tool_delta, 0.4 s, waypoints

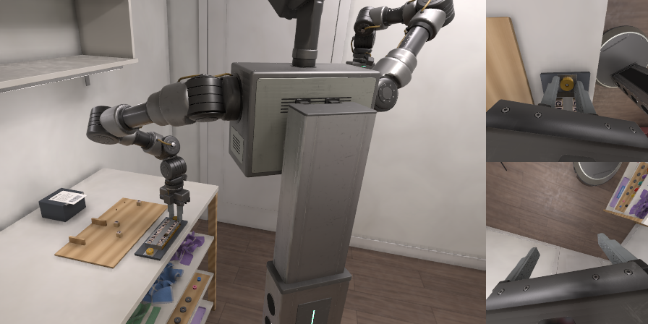R 483 251 1386, 0 100 0, -96 0 -30, 110. L -232 711 1098, 0 100 0, 88 0 -48, 29. Base. Camera 742, 2 39 92, 100 -4 0

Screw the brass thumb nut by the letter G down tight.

R500500500 L500500501500500397485 B500500500
